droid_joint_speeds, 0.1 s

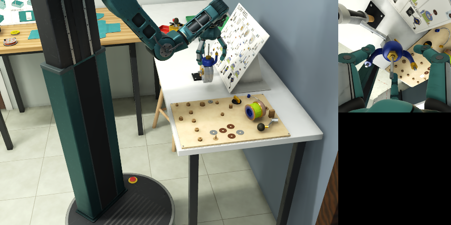R joints -64 28 90 41 -106 113, 217 432 171, 0 0 -100, 83 -56 0, 99, tips 0 -59 153, 50 29 153, -50 29 153. Torso joints 745. Base. Camera 910 -818 883, -48 66 -57, 82 57 -3

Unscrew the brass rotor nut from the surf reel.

[0.02, -0.06, 0.08, -0.02, 0.06, 0.13, 0.33, 0.000, 0.000, 0.000, 0.000, 0.000, 0.000, 0.000, 0.000, 0.000, 0.000, 0.000, 0.000, 0.00]
